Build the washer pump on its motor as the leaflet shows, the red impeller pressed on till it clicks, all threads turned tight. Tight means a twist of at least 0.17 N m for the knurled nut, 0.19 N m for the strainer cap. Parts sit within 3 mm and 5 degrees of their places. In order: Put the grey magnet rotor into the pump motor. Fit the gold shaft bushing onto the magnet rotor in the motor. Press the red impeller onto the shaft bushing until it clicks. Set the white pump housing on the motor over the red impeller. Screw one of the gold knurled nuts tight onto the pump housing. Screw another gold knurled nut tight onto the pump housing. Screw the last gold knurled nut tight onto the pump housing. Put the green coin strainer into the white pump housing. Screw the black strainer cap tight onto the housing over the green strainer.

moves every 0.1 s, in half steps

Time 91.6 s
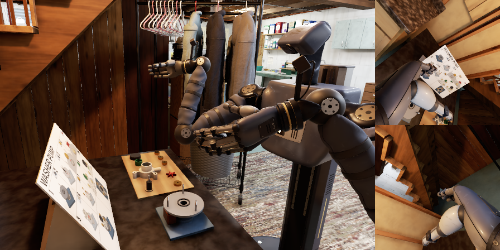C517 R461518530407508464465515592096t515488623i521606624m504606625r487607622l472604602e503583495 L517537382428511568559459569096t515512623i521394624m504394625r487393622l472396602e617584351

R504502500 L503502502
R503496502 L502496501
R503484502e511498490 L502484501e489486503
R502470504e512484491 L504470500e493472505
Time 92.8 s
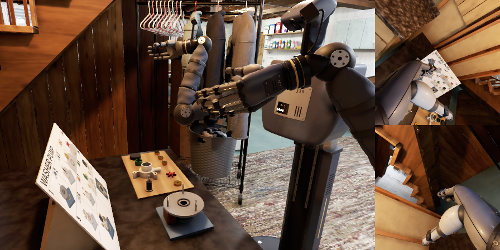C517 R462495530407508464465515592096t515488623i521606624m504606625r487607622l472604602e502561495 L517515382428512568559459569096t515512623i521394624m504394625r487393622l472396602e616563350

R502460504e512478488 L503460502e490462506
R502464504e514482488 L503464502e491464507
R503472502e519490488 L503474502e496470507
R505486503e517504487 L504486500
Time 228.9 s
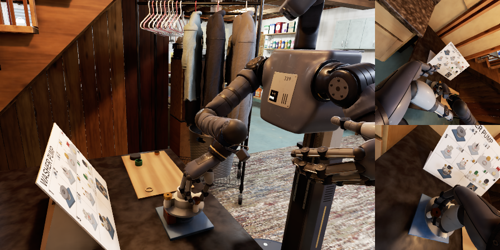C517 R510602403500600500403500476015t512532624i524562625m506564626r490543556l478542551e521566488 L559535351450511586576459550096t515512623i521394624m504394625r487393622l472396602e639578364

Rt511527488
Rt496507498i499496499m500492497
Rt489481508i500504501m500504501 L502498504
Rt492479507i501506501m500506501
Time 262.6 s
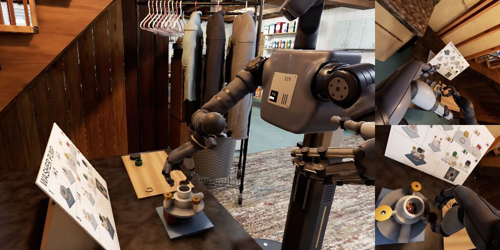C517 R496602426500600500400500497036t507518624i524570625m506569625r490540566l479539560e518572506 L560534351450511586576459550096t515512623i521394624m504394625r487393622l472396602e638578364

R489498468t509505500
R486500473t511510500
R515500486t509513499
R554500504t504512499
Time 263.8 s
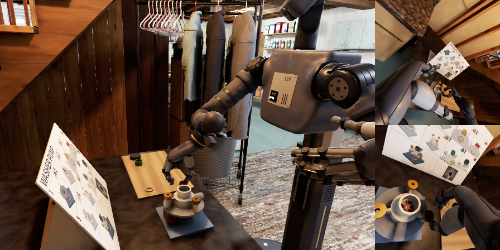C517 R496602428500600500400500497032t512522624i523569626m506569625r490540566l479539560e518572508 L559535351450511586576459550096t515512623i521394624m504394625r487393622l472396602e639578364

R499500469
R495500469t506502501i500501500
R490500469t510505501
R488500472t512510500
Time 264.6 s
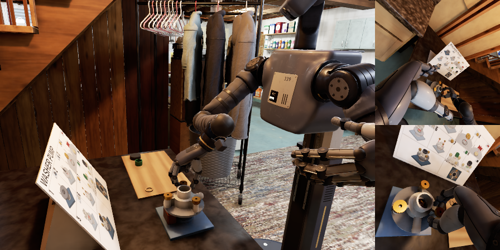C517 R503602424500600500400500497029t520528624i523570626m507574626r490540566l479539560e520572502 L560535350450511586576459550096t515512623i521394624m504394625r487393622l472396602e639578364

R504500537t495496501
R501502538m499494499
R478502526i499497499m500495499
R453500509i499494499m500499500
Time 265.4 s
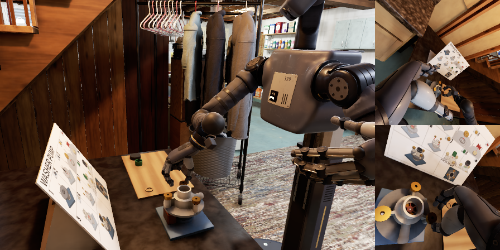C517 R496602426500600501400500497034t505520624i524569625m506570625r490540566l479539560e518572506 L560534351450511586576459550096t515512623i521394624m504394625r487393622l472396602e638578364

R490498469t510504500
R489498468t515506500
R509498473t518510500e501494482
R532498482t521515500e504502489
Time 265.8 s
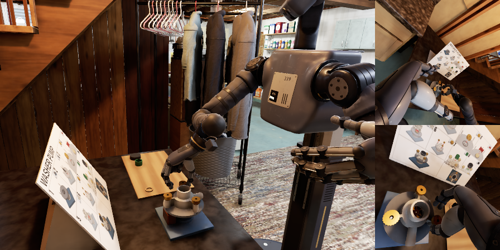C517 R497602422500600500400500496035t514520624i524570625m506570625r490540566l479539560e518571502 L560534351450511586576459550096t515512623i521394624m504394625r487393622l472396602e638578364

R526498506t518516498 L500502496
R511500529t502503500
R502500529t495497501
R500500512t493495501 L498498503
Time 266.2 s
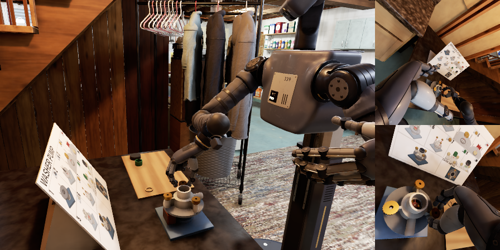C517 R500602426500600500400500497029t518526624i524570625m506570625r490540566l479539560e519572505 L560534351450512586576459550096t515512623i521394624m504394625r487393622l472396602e639578364

hold
Rt498498500
hold
hold
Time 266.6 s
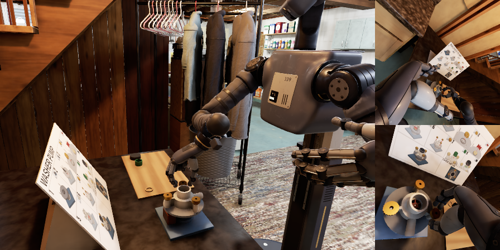C517 R499602425500600500400500497031t515524624i524570625m506570625r490540566l479539560e519572505 L559535350450511586576459550096t515512623i521394624m504394625r487393622l472396602e638578364

hold
R499500502
hold
hold
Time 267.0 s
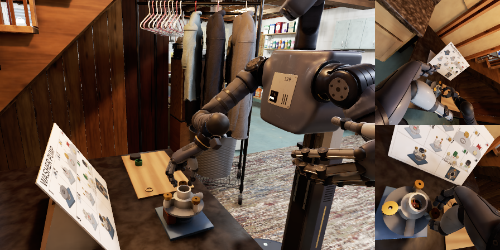C517 R499602426500600500400500497031t515524624i524570625m506570625r490540566l479539560e519572505 L559535350450511586576459550096t515512623i521394624m504394625r487393622l472396602e638578364

hold
R501500503500478500500
R499500502500454500500
R499498502500446500500
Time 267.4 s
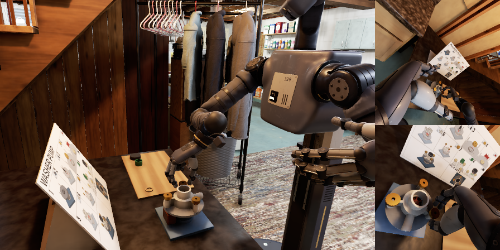C517 R499602426500600500403500475031t515524624i524570625m506570625r490540566l479539560e517571510 L559535350450511586576459550096t515512623i521394624m504394625r487393622l472396602e638578364

R500500500498444499500e478482550
R500500500498444499500
R500498500500450500500
R500498500500470500500
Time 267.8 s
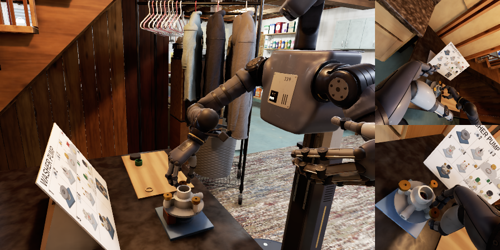C517 R499602426500600501420500440031t515524624i524570625m506570625r490540566l479539560e513568520 L559535350450511586576459550096t515512623i521394624m504394625r487393622l472396602e638578364

R500500500498490499500
R500500500498498499500
hold
hold
R502500501
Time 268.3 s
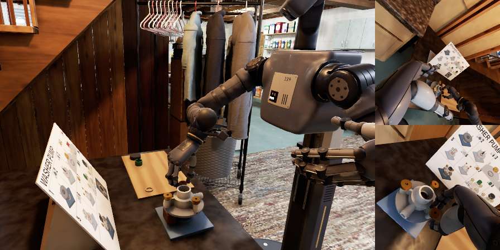C517 R499602426500600500421500439031t515524624i524570625m506570625r490540566l479539560e512567521 L559535350450511586576459550096t515512623i521394624m504394625r487393622l472396602e638578364

R504500500
hold
hold
R501500498
hold
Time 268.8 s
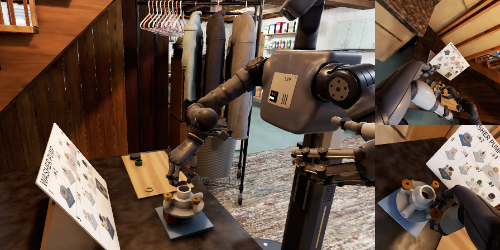C517 R500602426500600500421500439031t515524624i524570625m506570625r490540566l479539560e513568521 L559535350450511586576459550096t515512623i521394624m504394625r487393622l472396602e638578364

R500500500
hold
R500500500
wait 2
Rt500504500i500496500m500495500
hold
Rt500504500i500496500m500495500
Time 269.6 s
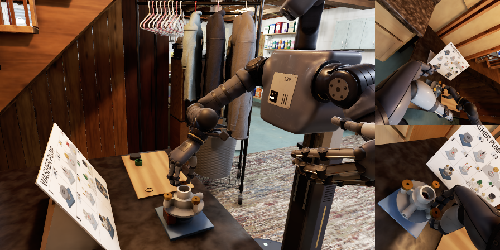C517 R500602425500600500421500439024t515527624i524567625m506565625r490540566l479539560e513568521 L559535350450511586576459550096t515512623i521394624m504394625r487393622l472396602e638578364

Rt500504500i500496500m500495500
Ri500496500m500495500
R500500500t500503500i500496500m500500499
Rt500499500i500498500m500501499
Rt501510497i499496498m500493497r500500499l500500499
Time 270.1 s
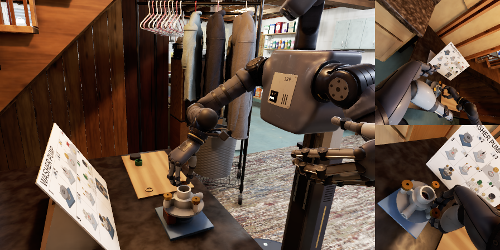C517 R500602425500600500421500439020t515529624i524563626m506564625r490540566l479539560e513568521 L559535350450511586576459550096t515512623i521394624m504394625r487393622l472396602e638578364

Rt501520494i499492497m499488496r500500497l500500497
Rt501518494
R500498500500508500500t502520493i499491497r500500497l501500497
R500498500500524500500m500490496r500500497l501501498
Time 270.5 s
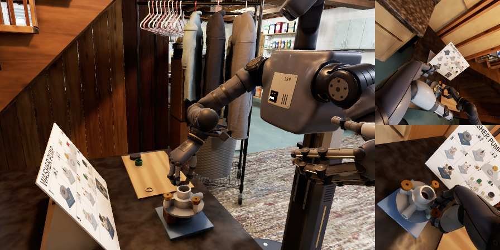C517 R500602425500600500420500441015t515531624i524562625m505562625r490540563l479539557e513568520 L559535350450511586576459550096t515512623i521394624m504394625r487393622l472396602e638578364

R499498497500534500500r500500497l501501498
R499500497500536500500t503521493i498490497m500489496r500500497l500500498
R500500500500536500500t505524491i498490497m500487495r500500497l500500498e509506468
R500498500500538500500t507527489i497489496m500486494l500500498
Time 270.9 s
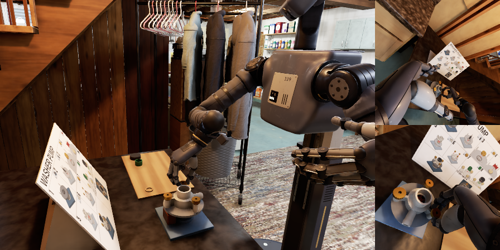C517 R500602425500600499406500467015t511531623i524561625m506562625r490540559l479540554e515570514 L559535350450511586576459550096t515512623i521394624m504394625r487393622l472396602e638578364

R498500499502538501500t509529489i497488496m499484493r500501497l500501498
R498500499502538501500l500501498
R500500500500536500500t511529488
R500500500500536500500m500485493r499501499l500501499
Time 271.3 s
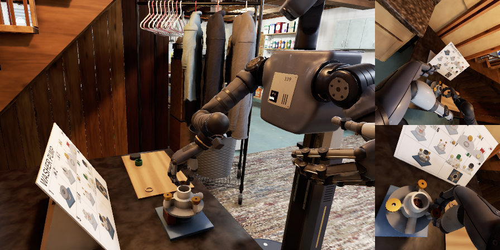C517 R500602425500600500400500494015t510531623i524560625m505562625r490541557l478541552e518572506 L560535350450511586576459550096t515512623i521394624m504394625r487393622l472396602e639578364

R500500500500538500500
R499500497500538500500t513529488i498488495r500502499
R501500498500528500500e508496470
R501500498500514500500t516529488m498484493
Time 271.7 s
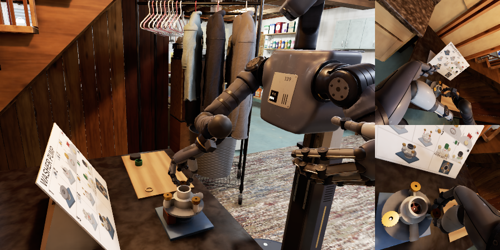C517 R500602425500600499401500516014t508532623i524559624m507563625r490543556l478542551e521573500 L559535350450511586576459550096t515512623i521394624m504394625r487393622l472396602e638578364

hold
Rt518529488
hold
Rt510515496i498494498m501491497
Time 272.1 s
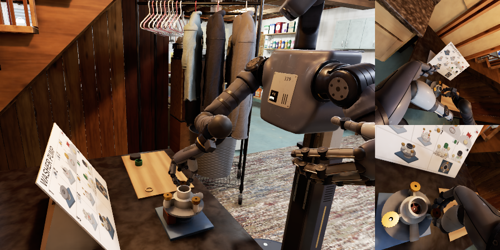C517 R500602425500600500401500517014t509532623i524560624m505563625r490543556l478542551e521573499 L559535351450511586576459550096t515512623i521394624m504394625r487393622l472396602e638578364

Rt499500500i500499500m501500500 L500500500
Rt499499500i500501500m500501500
Rt500498500i500502500m499503500
Rt501497500i500504500m499503500
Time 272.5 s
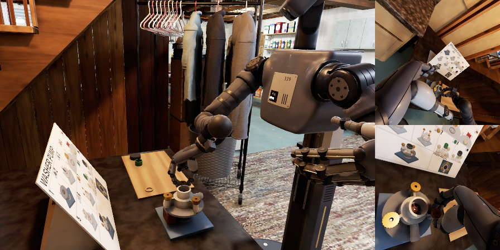C517 R500602425500600499402500517019t507529623i524562625m505565626r490543556l478542551e521573499 L559535350450511586576459550096t515512623i521394624m504394625r487393622l472396602e639578364

Rt503493500i500507500m500506499r500499502l500499501
Rt505494500r500497503l501498505
Rt506496501i500504501m501503500r500498506l500499503
Rt505499501r500499504l501498503
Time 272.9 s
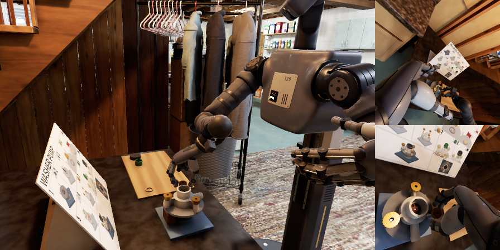C517 R500602424500600499402500518032t513523624i524569625m506571625r490540560l478540555e521573499 L559535350450511586576459550096t515512623i521394624m504394625r487393622l472396602e639578364

Ri499501500l501498503
Rr500500502
Rl500500502
Rr500500502l500500502
Rr500500502
hold
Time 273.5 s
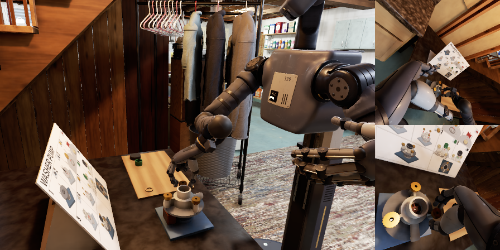C517 R500602424500600499402500518032t514523624i523569625m506571626r491540564l479538559e521573499 L559535350450511586576459550096t515512623i521394624m504394625r487393622l472396602e639578364

R500494500r500500502l500501501
R500488500
R500478500e489486496
R500466500e462454498
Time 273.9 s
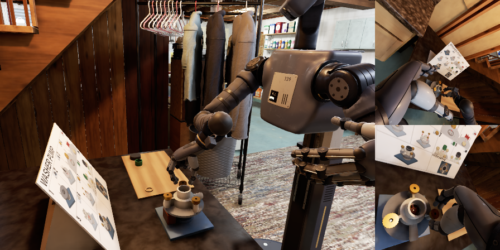C517 R500599424500600499402500518032t514523624i523569625m506571626r491540566l479539560e520571499 L559535350450511586576459550096t515512623i521394624m504394625r487393622l472396602e639578364

R500462500e447432499
R499464502e454434499
R498476503e470456499
R499488502
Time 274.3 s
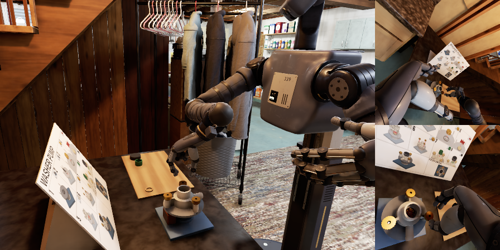C517 R500592425500600499402500518032t514523624i523569625m506571626r491540566l479539560e511559499 L559535350450511586576459550096t515512623i521394624m504394625r487393622l472396602e639578364

R500496500501500498500
hold
R500500500
R500506500500488500500e491490511
